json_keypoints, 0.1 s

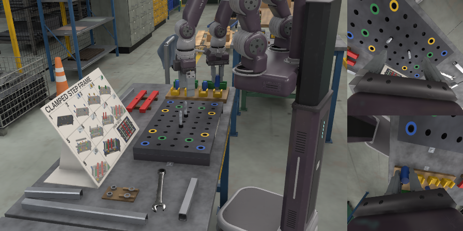R 269 55 111, 1 -1 -100, 74 67 0, 24. L 229 380 173, 0 0 -100, -75 66 0, 94. Base. Camera -473 1485 643, 52 -75 -40, -83 -56 -3
{"right": {"points": [268.2, 55.6, 230.6, 252.6, 40.0, 110.6, 285.3, 69.3, 110.6]}, "left": {"points": [229.8, 380.2, 293.4, 186.6, 417.5, 173.5, 271.9, 341.9, 173.4]}, "base": [0.0, 0.0, 0.000]}

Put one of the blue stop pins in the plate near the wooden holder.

{"right": {"points": [251.2, 95.9, 232.9, 236.8, 86.7, 112.9, 265.4, 105.6, 112.9]}, "left": {"points": [229.7, 380.4, 293.3, 186.6, 417.7, 173.3, 271.9, 342.0, 173.4]}}
